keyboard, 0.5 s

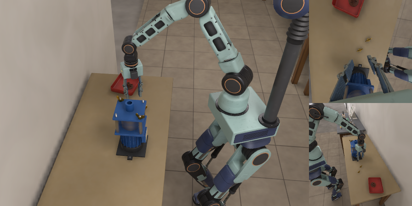R -107 1033 1232, 1 100 0, 95 -1 32, 53. Base. Camera 1212, 0 66 75, 100 0 0

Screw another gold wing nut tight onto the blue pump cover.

> a1 f104 w9 q7
